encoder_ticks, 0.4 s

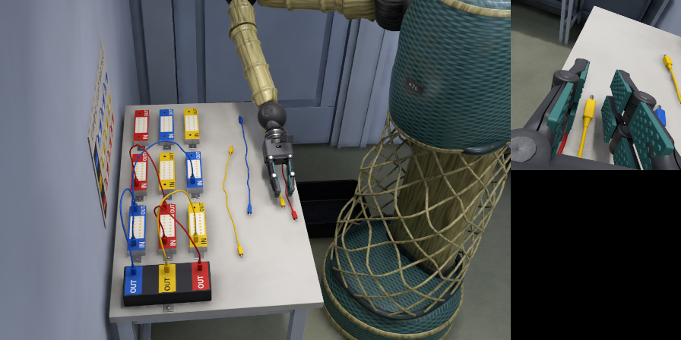R joints 71 64 73 129 1 9 62, 574 -76 53, 41 82 -41, 89 -45 0, 26. Torso joints 715. Camera 1385 810 1219, -46 -58 -68, -81 59 4
2856,2781,2879,3521,2062,2147,2759,26,715

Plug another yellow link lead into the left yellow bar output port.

2848,2779,2884,3517,2059,2147,2759,26,714
